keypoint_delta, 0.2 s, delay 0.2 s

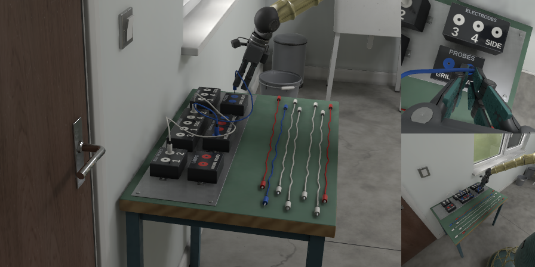R 155 706 2047, -31 95 6, 20 1 98, 11. Camera 802, 1 40 92, 100 -2 0

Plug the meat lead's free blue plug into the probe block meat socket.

R501519501500499510496499488
